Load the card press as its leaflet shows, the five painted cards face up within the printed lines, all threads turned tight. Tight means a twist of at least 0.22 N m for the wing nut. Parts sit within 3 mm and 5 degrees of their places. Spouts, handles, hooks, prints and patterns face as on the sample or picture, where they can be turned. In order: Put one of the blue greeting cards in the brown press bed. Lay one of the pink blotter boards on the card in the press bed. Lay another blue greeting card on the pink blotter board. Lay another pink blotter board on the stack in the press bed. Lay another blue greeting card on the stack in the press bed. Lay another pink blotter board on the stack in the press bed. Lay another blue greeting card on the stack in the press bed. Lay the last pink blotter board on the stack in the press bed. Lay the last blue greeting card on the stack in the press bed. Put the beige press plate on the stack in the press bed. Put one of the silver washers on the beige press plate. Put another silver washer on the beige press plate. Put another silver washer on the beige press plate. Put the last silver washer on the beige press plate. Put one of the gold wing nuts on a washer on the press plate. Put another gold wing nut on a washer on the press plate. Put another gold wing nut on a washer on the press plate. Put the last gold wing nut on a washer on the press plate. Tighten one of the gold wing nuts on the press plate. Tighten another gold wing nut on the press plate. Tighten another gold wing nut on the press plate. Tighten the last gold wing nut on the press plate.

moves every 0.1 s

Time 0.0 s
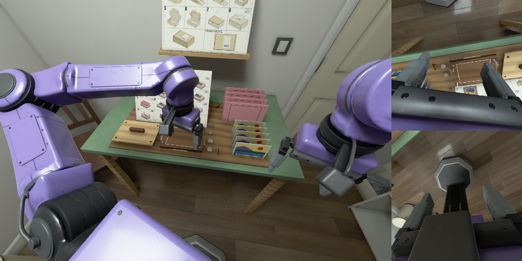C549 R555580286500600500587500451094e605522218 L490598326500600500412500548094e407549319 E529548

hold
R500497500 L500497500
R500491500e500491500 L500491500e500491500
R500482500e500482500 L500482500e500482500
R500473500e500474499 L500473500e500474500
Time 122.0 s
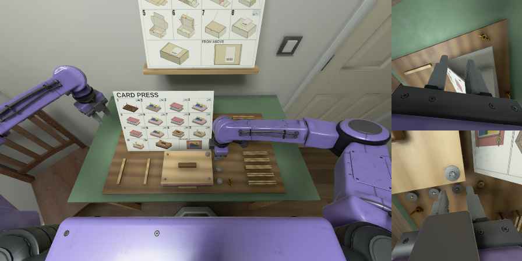C558 R526663321499600500500500600035e603584297 L399634351500600500550500587034e374571271 E500557

R510532499e500516496
R503526499
R501519500
R500511500
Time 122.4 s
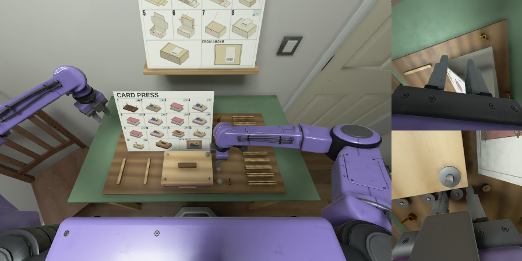C558 R527672321500600500500500600035e603589296 L399634351500600500550500587034e374571271 E500557

hold
hold
hold
R500499500500500500465
hold
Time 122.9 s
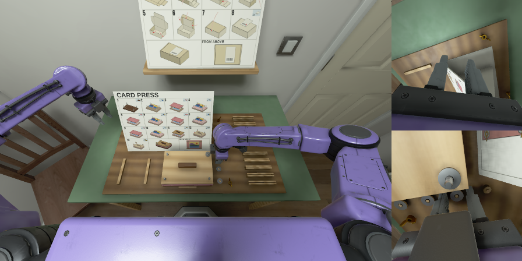C558 R527673321500600500500500600024e603589296 L399634351500600500550500587034e374571271 E500557

hold
R500500500
hold
R500496500
R500491500
R499480500
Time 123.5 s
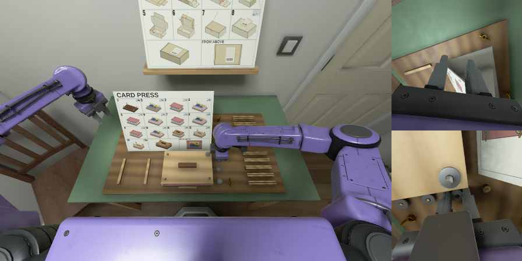C558 R527671321500600500500500600023e603589296 L399634351500600500550500587034e374571271 E500557

R496471500
R487463501e495484507
R475461501e485484513
R459465501e469487521
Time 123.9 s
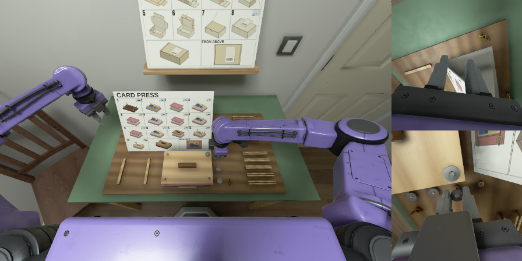C558 R524661321500600500500500600023e601584298 L399634351500600500550500587034e374571271 E500557

R445472502e455489526
R435482502e444493527
R430490501e437498524
R428497500e433502519
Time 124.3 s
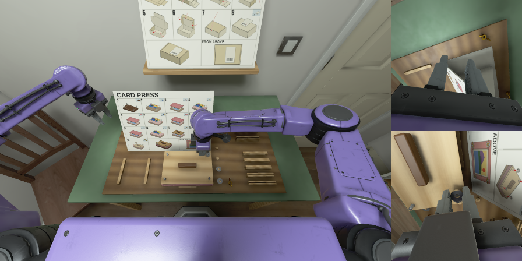C558 R504653322501600500500500600023e585581307 L399634351500600500550500587034e374571271 E500557

R427501498e432506513
R428503497e432508507
R430503496e433506502
R440504496e441506498
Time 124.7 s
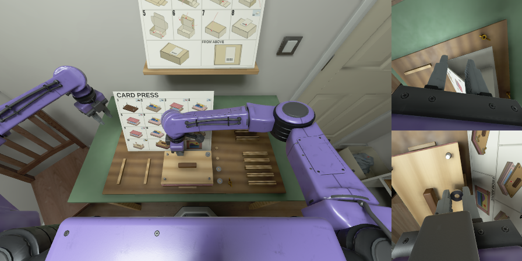C558 R480654321501600500500500600023e561583310 L399634351500600500550500587034e374571271 E500557

R453506497e456508495
R471507498e473508495
R486507500e486506497
R495506500
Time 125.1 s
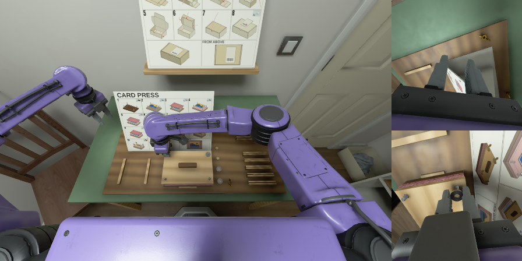C558 R468656320500600500500500600023e550585309 L399635351500600500550500587034e374571271 E500557

hold
R500501500
hold
hold
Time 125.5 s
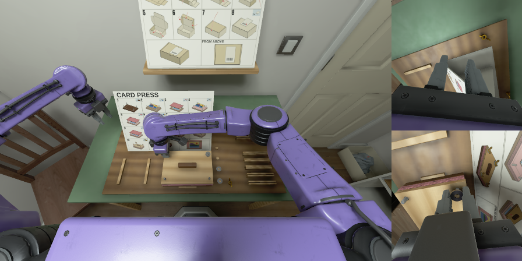C558 R467656320500600500500500600023e549585309 L399634351500600500550500587034e374571271 E500557

hold
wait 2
R500501501
R501502501
R501504501
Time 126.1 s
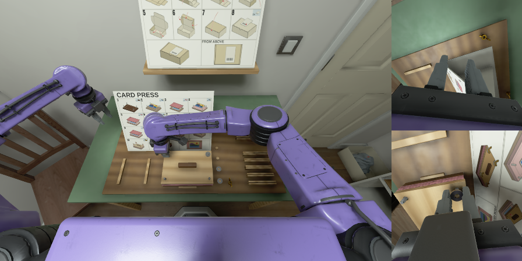C558 R468657320500600500500500600023e549585309 L399634351500600500550500587034e374571271 E500557

R501506500
R500507500
R500507500
R500507500
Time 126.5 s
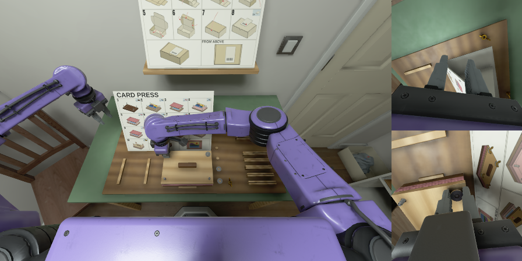C558 R468659320500600500500500600023e549586309 L399634351500600500550500587034e374571271 E500557

R500507500
R500506500
hold
hold
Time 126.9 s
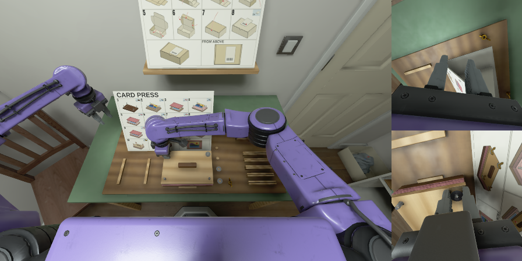C558 R468661320500600500500500600023e548587308 L399634351500600500550500587034e374571271 E500557

hold
R500500499500500500510
R500500499500500500509
hold
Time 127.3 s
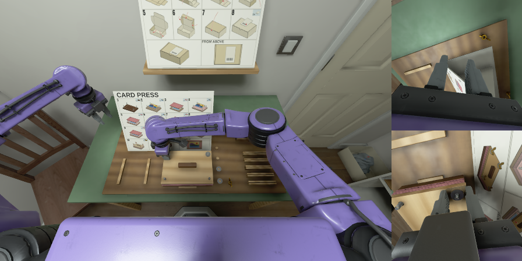C558 R468661320500600500500500600032e548587308 L399634351500600500550500587034e374571271 E500557

R500497500
R501493500
R505486499
R513480497500500500503e517491504
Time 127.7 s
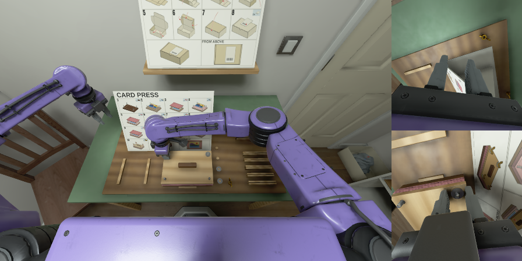C558 R468659320500600500500500600032e549585309 L399634351500600500550500587034e374571271 E500557

R528479493e530488506
R546482488e549489505
R561488485e561487503
R571493484e570490497
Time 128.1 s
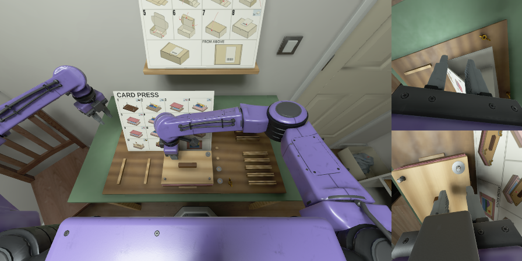C558 R480653317500600501500499600035e563582311 L399634351500600500550500587034e374571271 E500557

R576499484e575494490
R579505484e574496483
R579512484e573500476
R577518483e571505469
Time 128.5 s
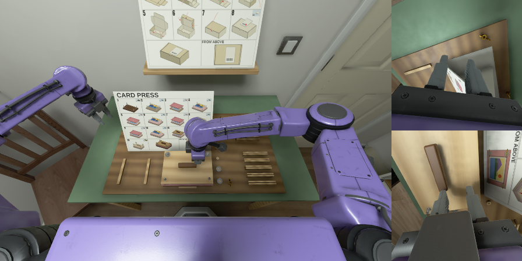C558 R505654312499600501500499600035e587580306 L399634351500600500550500587034e374571271 E500557

R568525483e560510467
R555531485e547514469
R538534489e529516477
R521536493
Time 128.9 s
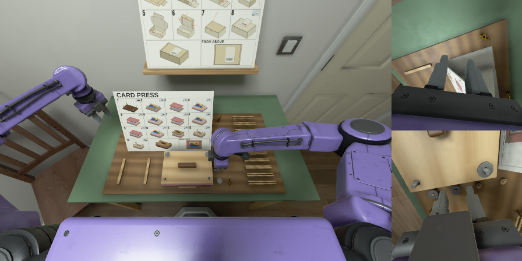C558 R525663308499600500500500600035e605584296 L399634351500600500550500587034e373571271 E500557

R509531497
R503524499
R501515500
hold
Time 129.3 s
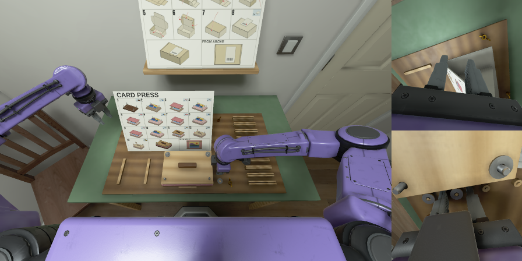C558 R527672307500600500500500600035e605588294 L399634351500600500550500587034e374571271 E500557

hold
hold
R499500500500500500465
hold
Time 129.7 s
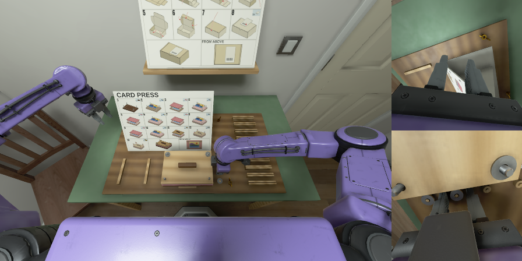C558 R527672307500600500500500600024e605588295 L399634351500600500550500587034e374571271 E500557

R500500500
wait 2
R500497500
R500493500
R499484499
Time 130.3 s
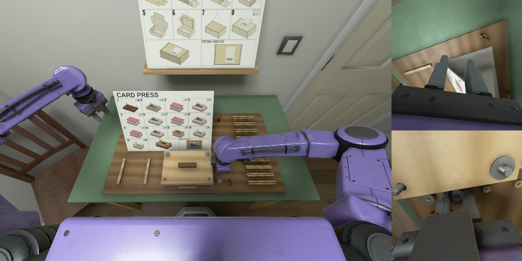C558 R527672307500600500500500600023e605588295 L399634351500600500550500587034e374571271 E500557

R497474499e502489501
R489467496e496486506
R478465493e485486513
R463468488e471487522
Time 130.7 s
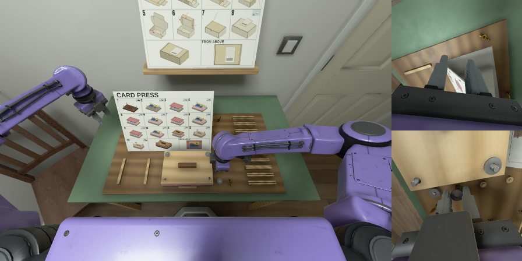C558 R524662306500600500500500600023e604584296 L399634351500600500550500587034e374571271 E500557

R449473485e454488529
R438478483e442492531
R431484481e433495529
R428489482e427500523
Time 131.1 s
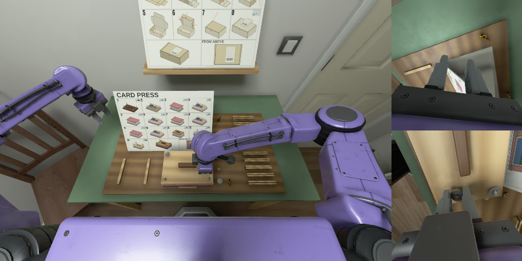C558 R506654301501600500500500600023e587580306 L399634351500600500550500587034e374571271 E500557

R427494482e427501517
R428498483e427503510
R429501484e428506503
R437504486e439508498
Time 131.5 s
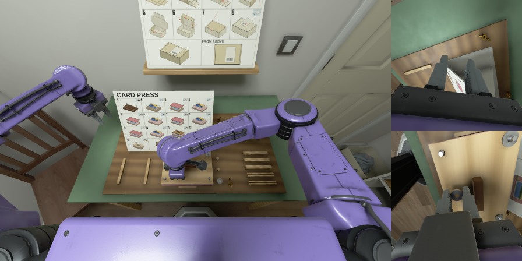C558 R482653295501600500499500600023e562581311 L399634351500600500550500587034e374571271 E500557

R450507489e452509495
R467509493e470508495
R483509497e484508496
R494507499
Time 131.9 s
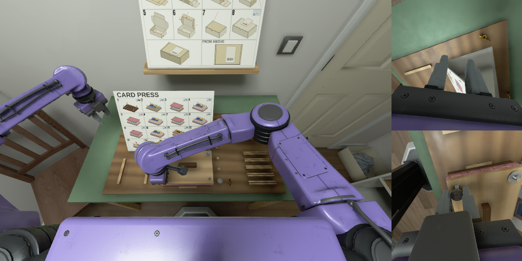C558 R468655292500600500500500600023e549583309 L399634351500600500550500587034e374571271 E500557

hold
hold
hold
hold
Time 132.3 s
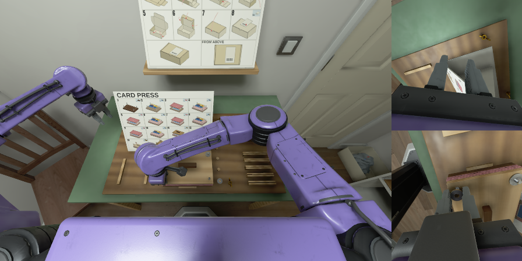C558 R468657292500600500500500600023e548585309 L399635351500600500550500587034e374571271 E500557

R500501501
R500502501
R500503501
R500505501
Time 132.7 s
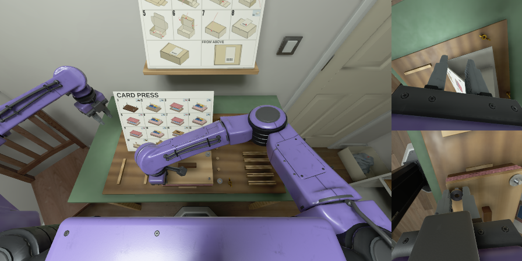C558 R468657292500600500500500600023e548585309 L399635351500600500550500587034e374571271 E500557

R500506500
R500507500
R500507500
R500508500
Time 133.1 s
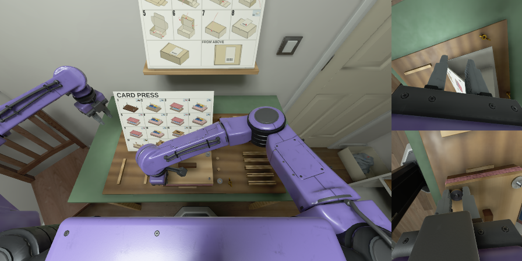C558 R468660293500600500500500600023e548586309 L399635351500600500550500587034e374571271 E500557

R500507500
hold
hold
R501500500
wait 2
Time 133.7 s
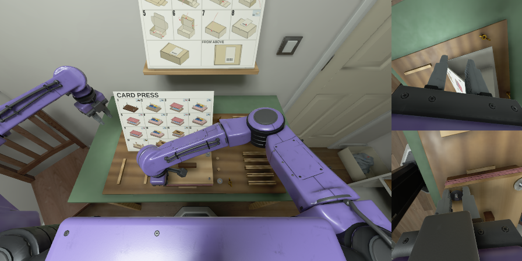C558 R468661292500600500500500600023e548587308 L399635351500600500550500587034e374571271 E500557

R500500500500500500510
R500500500500500500509
hold
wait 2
R500496500
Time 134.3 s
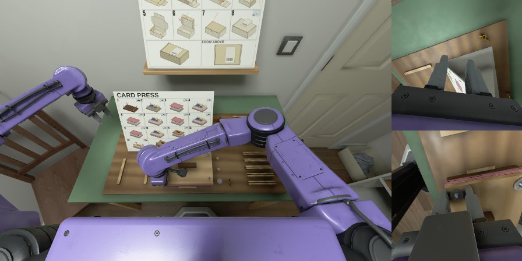C558 R468661293500600500500500600032e548587308 L399635351500600500550500587034e374571271 E500557

R501492500
R506486500500500500503e508493503
R515483500e514491504
R532484500e532490506
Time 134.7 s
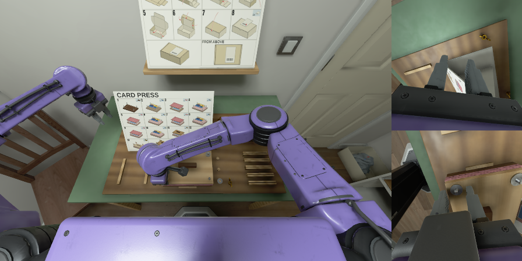C558 R470657293500600500500500600035e550584309 L399634351500600500550500587034e374571271 E500557

R549487501e549488506
R564492501e563489503
R573496501e571492497
R576500500e576496490
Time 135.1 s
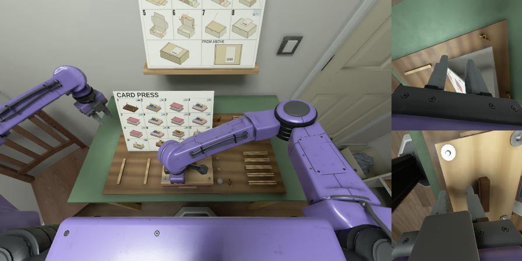C558 R488654293499600501500499600035e568581310 L399634351500600500550500587034e374571271 E500557

R578505499e578498482
R577511499e576502474
R575516499e575505466
R565523499
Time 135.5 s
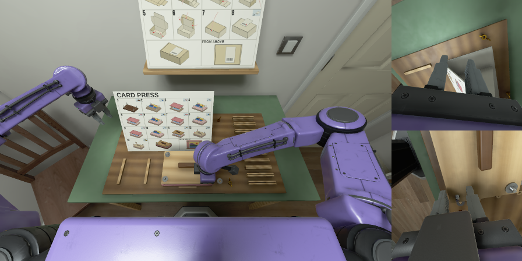C558 R513656293499600500500500600035e594581303 L399634351500600500550500587034e374571271 E500557

R552529499
R534534499
R519535500
R508530500e503516494
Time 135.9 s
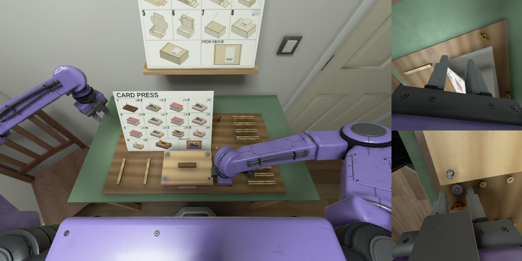C558 R527667293500600500500500600035e606585295 L399634351500600500550500587034e374571271 E500557

R502522500
R500513500
R500506500
hold
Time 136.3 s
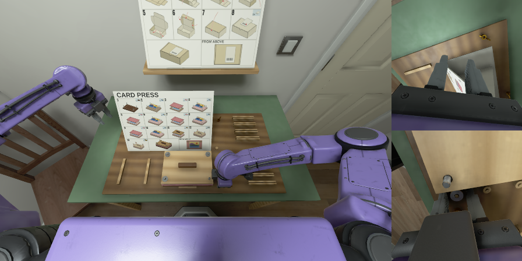C558 R527672293500600500500500600035e606588294 L399634351500600500550500587034e374571271 E500557

hold
hold
R500500500500500500465
hold
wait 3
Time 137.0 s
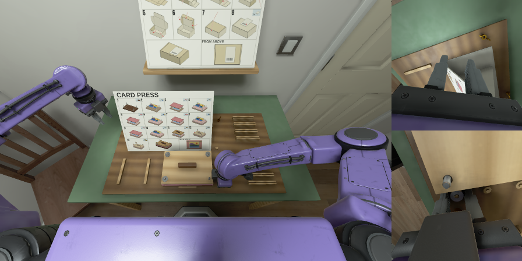C558 R527673293500600500500500600023e606589294 L399634351500600500550500587034e374571271 E500557

hold
R500497500
R500492500
R500484500
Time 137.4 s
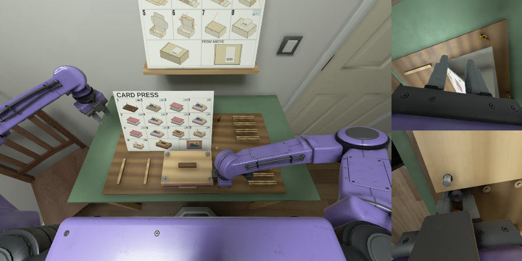C558 R527671293500600500500500600023e606588294 L399634351500600500550500587034e374571271 E500557

R497473501
R492464502e497482506
R481460502e486480514
R472464500e476485519
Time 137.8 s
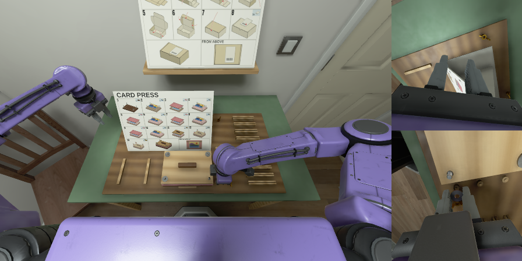C558 R524660294500600500500500600023e605583296 L399634351500600500550500587034e374571271 E500557

R468475498
R471488496
R481499496
R490504497
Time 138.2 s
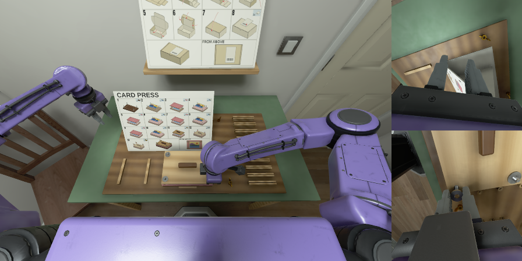C558 R515656293500600500499500600023e596580302 L399634351500600500550500587034e374571271 E500557

hold
hold
R500501500
hold
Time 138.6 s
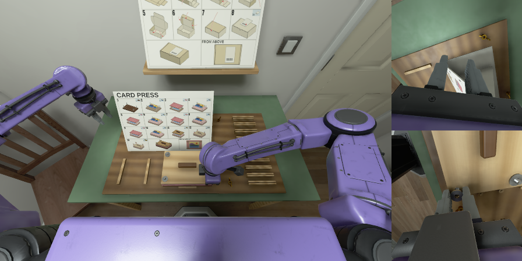C558 R514657292500600500499500600023e595581303 L399634351500600500550500587034e374571271 E500557

hold
hold
R501501500
hold
R500503500
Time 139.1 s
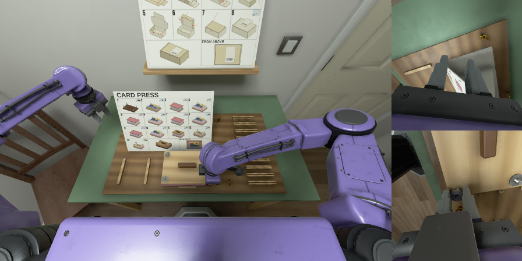C558 R515657293500600500499500600023e595581302 L399634351500600500550500587034e374571271 E500557

R500505500
R500507500
R500507500
R500507500
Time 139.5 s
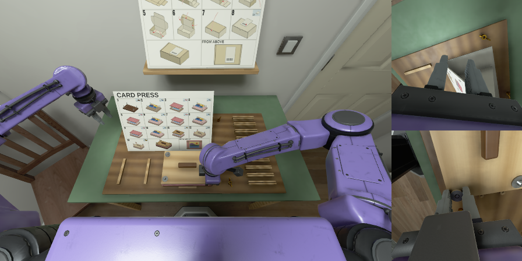C558 R515659293500600500500500600023e595582302 L399634351500600500550500587034e374571271 E500557

R500507500
R500506500
R500504500
hold
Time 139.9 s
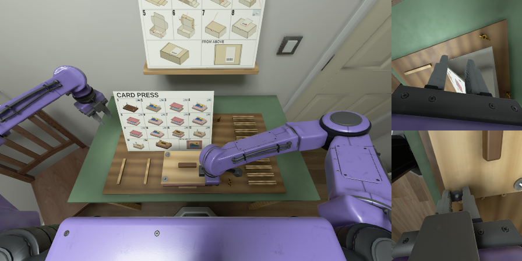C558 R515661293500600500500500600023e595583302 L399634351500600500550500587034e374571271 E500557

hold
hold
R500500500500500500510
R500500500500500500509
hold
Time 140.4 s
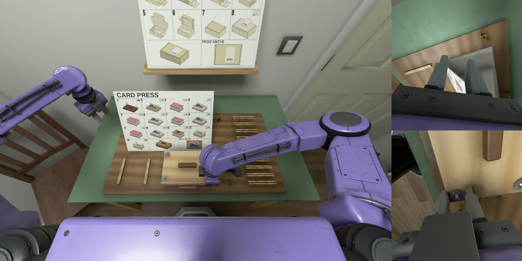C558 R515661293500600500500500600032e595583302 L399634351500600500550500587034e374571271 E500557

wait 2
R500496500
R501492500e503498499
R505486502500500500503e507494497
R511482505e513489494
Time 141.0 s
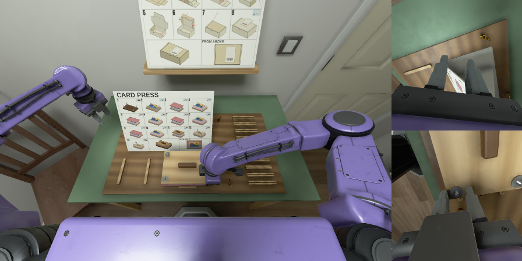C558 R515658293500600500500500600035e596582302 L399634351500600500550500587034e374571271 E500557

R523481512500500499500e525487487
R536482519e535486478
R548486526499500498500e545489469
R556489529
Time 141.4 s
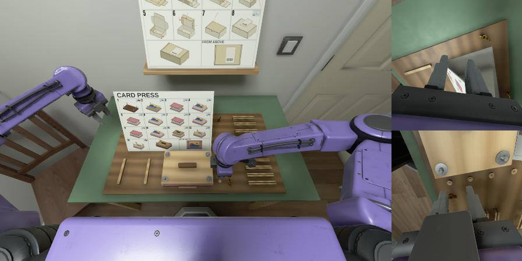C558 R527653299501600500499500600035e606578296 L399635351500600500550500587034e374571271 E500557

R560491531
R561491531
R559491529501500500500e536495454
R554492526501500501500e531497456
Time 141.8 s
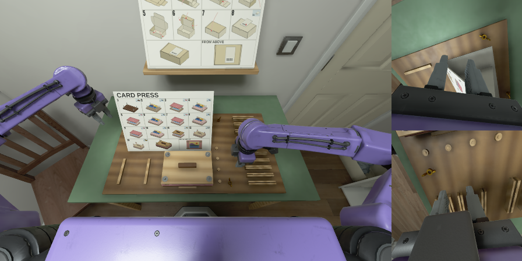C558 R547650310501600500499500600035e621575281 L399634351500600500550500587034e374571271 E500557

R543494521e522501465
R531496515e514498477
R518498508500500500500e507499487
hold
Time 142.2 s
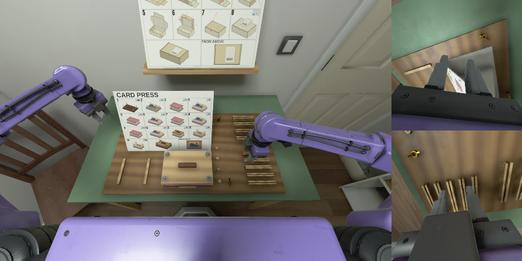C558 R557648314500600500499500600035e626574272 L399634351500600500550500587034e374571271 E500557

hold
hold
hold
B501500500
B510500500
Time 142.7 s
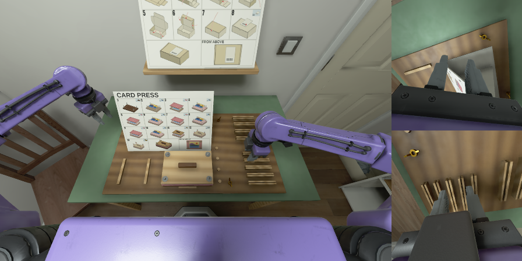C558 R557648314500600500499500600035e627575271 L399634351500600500550500587034e374571271 E500557

B524500500
B539500500
B547500501
R500502506 B546500501
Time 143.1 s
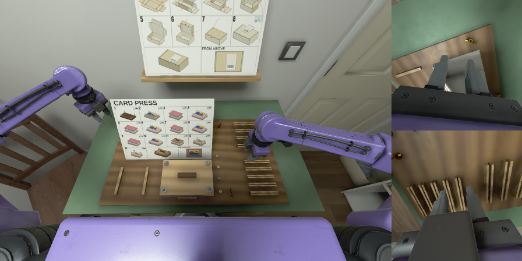C558 R557648315500600500499500600035e627575272 L399634351500600500550500587034e374571272 E500557

B536500501
B520500500
hold
hold
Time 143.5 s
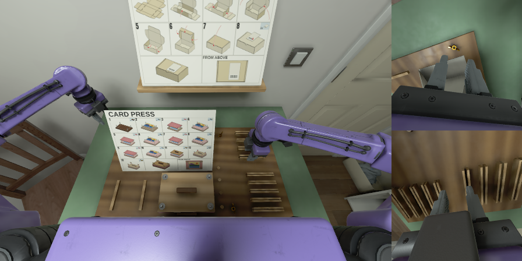C558 R557648314500600499499501600035e627574270 L399635350500600499550500587034e374571270 E500557

hold
hold
hold
hold
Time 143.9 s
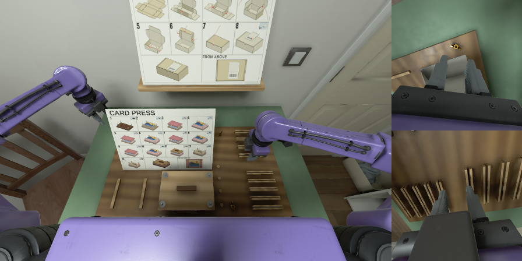C558 R557648314500600500499500600035e627574271 L399634351500600500550500587034e374571271 E500557

hold
hold
hold
hold
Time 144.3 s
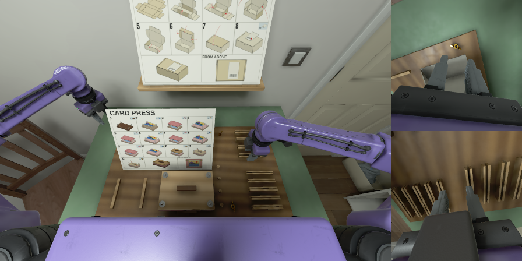C558 R557648315500600500499500600035e627575272 L399634351500600500550500587034e374571272 E500557

R499501502500500500489 L500501501500499500490
R496501504500500502500 L500501500500495499500
R491503508499500504500 L500503499501490497500
R482506516498499508500 L501510498502480494500
